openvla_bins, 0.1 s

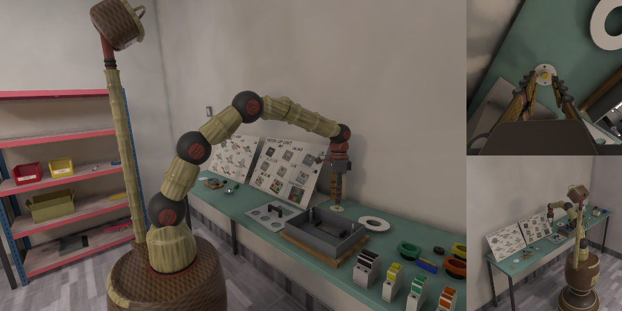R 449 182 966, 7 97 23, -26 24 -93, 30. Base. Camera 484, -7 -97 -23

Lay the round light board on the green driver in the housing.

128 134 129 128 128 128 59 128 128 128
